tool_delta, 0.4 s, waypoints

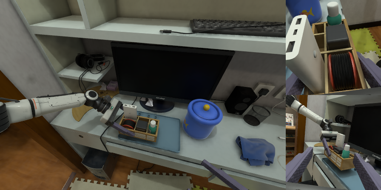R 167 418 93, -72 0 70, 70 0 72, 93. L -42 529 348, 79 58 -19, -23 0 -97, 96. Base. Head 14 42. Camera 607, 0 67 74, 100 0 0

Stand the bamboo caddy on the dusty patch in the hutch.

R500500500500500500500 L505500495499500501490 B500500500 E503499
